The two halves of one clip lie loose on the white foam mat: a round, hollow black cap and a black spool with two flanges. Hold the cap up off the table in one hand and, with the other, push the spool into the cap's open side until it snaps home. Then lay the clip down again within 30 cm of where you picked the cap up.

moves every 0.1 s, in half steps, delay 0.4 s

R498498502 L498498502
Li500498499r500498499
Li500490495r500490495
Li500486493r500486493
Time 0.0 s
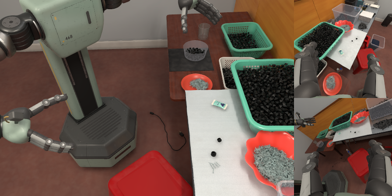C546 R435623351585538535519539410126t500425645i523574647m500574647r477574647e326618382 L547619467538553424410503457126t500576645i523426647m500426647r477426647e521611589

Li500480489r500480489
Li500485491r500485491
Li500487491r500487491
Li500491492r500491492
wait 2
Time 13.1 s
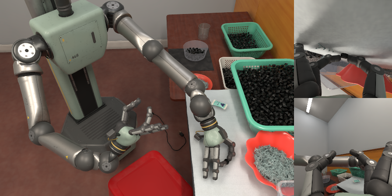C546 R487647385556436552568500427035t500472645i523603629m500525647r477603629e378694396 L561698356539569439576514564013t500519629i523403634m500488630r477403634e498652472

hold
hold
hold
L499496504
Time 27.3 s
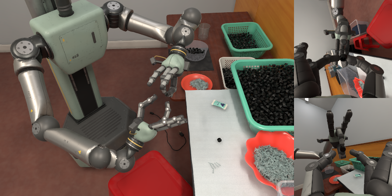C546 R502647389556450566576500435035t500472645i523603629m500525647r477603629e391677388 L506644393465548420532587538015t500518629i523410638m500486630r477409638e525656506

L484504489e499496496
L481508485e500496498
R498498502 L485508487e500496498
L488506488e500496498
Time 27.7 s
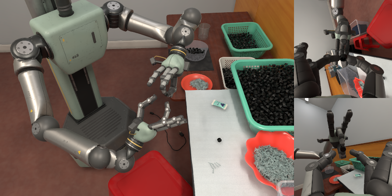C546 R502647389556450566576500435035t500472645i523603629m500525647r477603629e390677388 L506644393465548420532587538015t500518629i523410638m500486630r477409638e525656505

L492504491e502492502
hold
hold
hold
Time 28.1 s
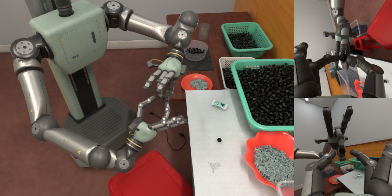C546 R502647389556450566576500435035t500472645i523603629m500525647r477603629e391677388 L502646390465549420532587538015t500518629i523410638m500486630r477409638e525655505

R499498504
Rt500501500m500498500
Rt500504500m500495500
hold
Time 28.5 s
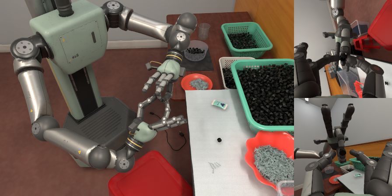C546 R502647389556450566576500435035t500472645i523603629m500525647r477603629e391677388 L502646389465548420532587538015t500518629i523410638m500486630r477409638e525654506

Rt500504500m500495500
Rt500504500m500495500
Rt500504500m500495500
Rt500504500m500495500
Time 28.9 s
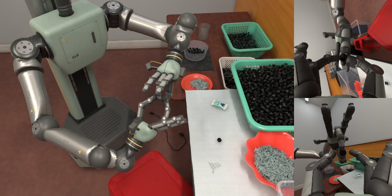C546 R502647389556450566576500435029t500475645i523603629m500522647r477603629e391677388 L502646389465548420532587538015t500518629i523410638m500486630r477409638e525654506

Rt500504500m500495500
Rt500504500m500495500
Rt500504501m500499500
Rt500501500m500497499
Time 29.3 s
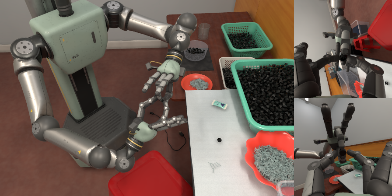C546 R502647389556450566576500435020t500479645i523603629m500517647r477603629e391677388 L502646389465548420532587538015t500518629i523410638m500486630r477409638e525654506

Rt500503499i500498501m500492497r500498501
Rt500505497i500494505m500488495r500494505
Ri500494505r500494505
Rt500506498i500494505m500489496r500494505
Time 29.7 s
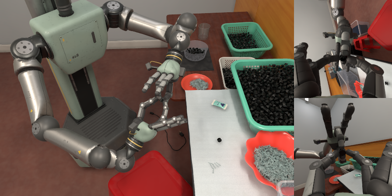C546 R502647389556450566576500435016t500482645i523603629m500516647r477603629e391677388 L502646389465548420532587538015t500518629i523410638m500486630r477409638e525654506

R498496502i500494505r500494505
Ri500493505r500493505
R498498502i500493505r500493505
hold
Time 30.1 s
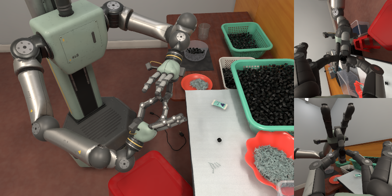C546 R502647389556450566576500435014t500482644i523597633m500514646r477597633e391677388 L502646389465548420532587538015t500518629i523410638m500486630r477409638e525654506

Ri500494504r500494504 Lt500499499m500502499
Lt500499500m500501500
Lt500501500m500499500
hold
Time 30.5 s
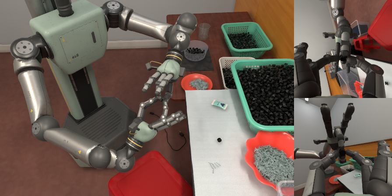C546 R502647389556450566576500435014t500482644i523590639m500514646r477590639e391677388 L502646389465548420532587538015t500518629i523410638m500486630r477409638e525654506

Lt500502500m500499500
Lt500502500m500499500
Lt500506500i500499500m500494500r500499500
Lt500506500i500494496m500493500r500494496
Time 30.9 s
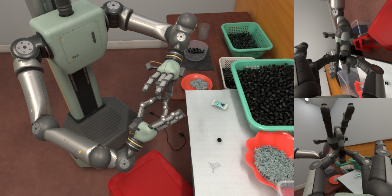C546 R502647389556450566576500435014t500482645i523585642m500514646r477585642e391677388 L502646389465548420532587538016t500519629i523410638m500485631r477409638e525654506

Lt500504500i500492495r500492494
Li500491493r500492494
Lr500494495
Li500496497r500496497
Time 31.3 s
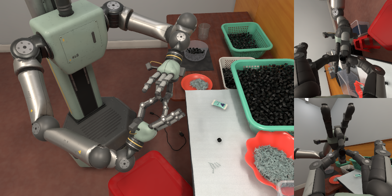C546 R502647389556450566576500435014t500482645i523585642m500514646r477585642e391677388 L502646389465548420532587538023t500522629i523409638m500482631r477408637e525654506

Lr500497498
hold
L499498504
L502494508e505490507
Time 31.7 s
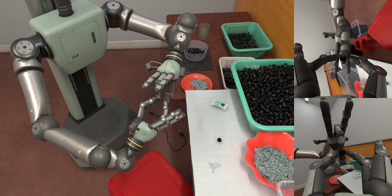C546 R502647389556450566576500435014t500482645i523585642m500514646r477585642e391677388 L502646389465548420532587538030t500525629i523399631m500477631r477399631e525654506

L509490515r500499499e509486517
L516482521i500500499e513478526
R498498498504500499500 L525478526495500497500e517476537
R494502491509500496500 L536474528488498490500i500499499r500498498e519484545
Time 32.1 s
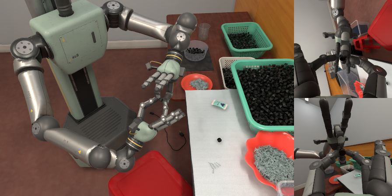C546 R502647389556450566576500435014t500482645i523585642m500514646r477585642e391677388 L502646389465549420532587538030t500525629i523398630m500477631r477399630e526653507

R491504485517502491500 L542480518477494476500e512514542
R488506478526504487500 L547486501464490462500e506542540
R484510472532504486500 L551496488460484453500
R484512469533504483500 L556502483462478448500
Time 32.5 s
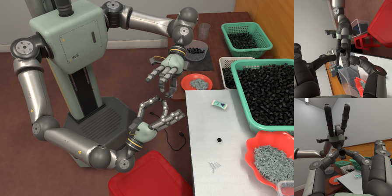C546 R502648388555447564576501435014t500482645i523585642m500514646r477585642e391678389 L508642394468546417535587535030t500525629i523398629m500477631r477399631e530649515

R484508469533504483500 L557512481467474447500
R484510470533504483500 L561534480476468448500
R484508470533504483500 L565554479490462449500
R484508469535504483500 L570570480509460453500
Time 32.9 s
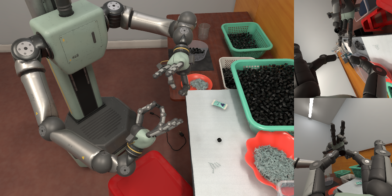C546 R499649381550429549575507434014t500482645i523585642m500514646r477585642e393687396 L520640392490529405560578517030t500525629i523397629m500477631r477399631e530659524

R484508469533504483500 L567574479527466462500
R484508470533504483500 L563576478543476471500
R484506470535506483500 L557570479553488482500
R484506470535506483500 L548564483557502491500
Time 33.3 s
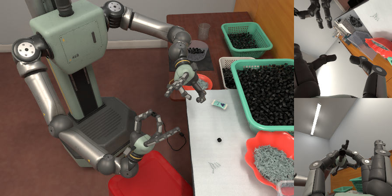C546 R496651374541413528574514434014t500482645i523585642m500514646r477585642e398695405 L535651387524519405579553530030t500525629i523397629m500477631r477399631e528667526

R484506470533504483500 L540558486559516499500
R484506470533504483500 L531552490556526504500
R487506474530504486500 L519542494546530505500
R490502481520502490500 L511532496536528507500e473424432
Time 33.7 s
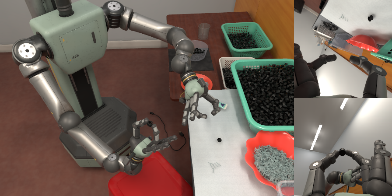C546 R492653366531405503574522436014t500482645i523585642m500514646r477585642e403701416 L549668382537546419582524551030t500525629i523397629m500477631r477399631e527659513

R491500487515502491500 L507526497528524507500e465424435
R492500489513502493500 L507520497523524506500e451426428
R493500493509502496500 L504520499517518505500e450442432
R495500497506500497500 L504512501511510502500e455466448
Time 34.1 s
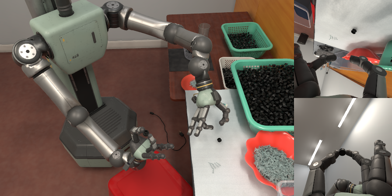C546 R490654360521404483575527440014t500482645i523585642m500514646r477585642e409703425 L553679381520573435592510539030t500525629i523397629m500477631r477399631e522644498

R498498500504500497500 L502514502506506501500e458480453
R498498498 L496528501507506503500e449484449
R496498499502500500500t500507498i500501499m500491497r500501499 L498522500505506503500e443486446
R495498497504500499500 L508492498502506500500e450488455
